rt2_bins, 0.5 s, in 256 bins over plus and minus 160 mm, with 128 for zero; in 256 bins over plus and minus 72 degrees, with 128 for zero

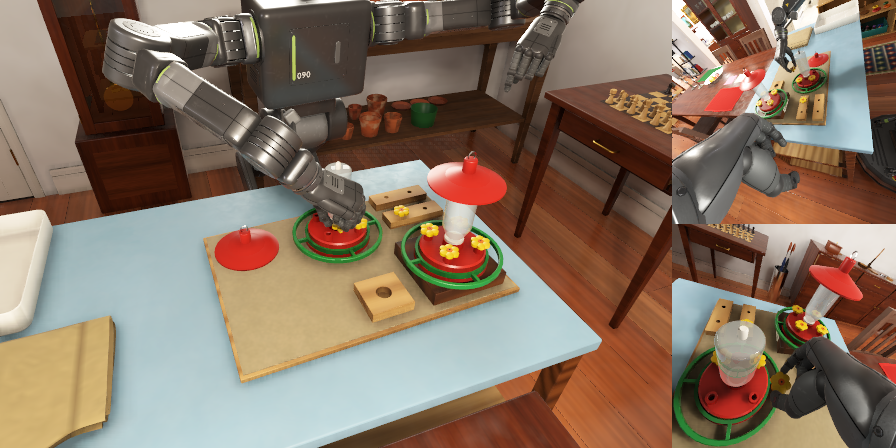R 543 -156 905, -23 11 -97, 45 89 0, 17, tips 15 25 124, 15 69 125, 6 45 63, -10 43 56, -22 42 51. L 418 326 1052, -15 -9 -98, -51 86 0, 26, tips 15 -18 124, 15 -76 126, 6 -44 74, -10 -40 66, -21 -39 59. Base. Camera 1129 -451 1405, -71 35 -61, 43 90 1

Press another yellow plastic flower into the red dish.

0 112 120 120 129 128 119 251 127 127 128 128 128 128 128 128 128 128 128 128 128 128 128 128 128 128 128 128 128 184 128 128 128 128 128 128 128 128 128 128 128 128 128 128 128 128 128 128
